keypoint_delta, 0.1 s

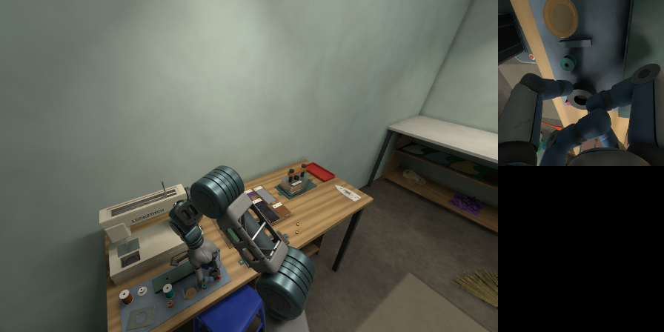R -136 767 438, 32 94 -11, 32 0 95, 38, tips 0 -28 157, 21 0 125, 0 28 158, 23 0 98. Base. Camera 803, 0 54 84, 100 0 0

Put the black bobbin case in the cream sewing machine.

R494467498506500516494500489t500503499i500500500m500496499r500500500 B500500500
